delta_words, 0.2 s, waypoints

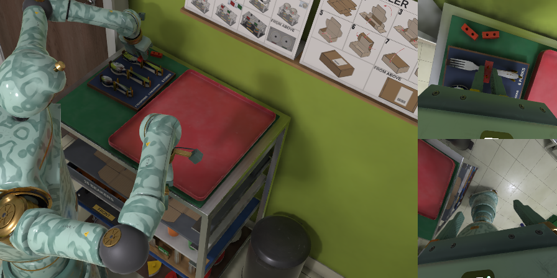R -48 1074 770, 0 100 0, 17 0 -98, 110. L -163 1282 1519, 19 93 31, 85 0 -53, 15. Base. Camera 2225, 5 75 66, 100 -7 0

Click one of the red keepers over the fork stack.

R right 0 L right 1 down 9 away 1 close 8 B500500500
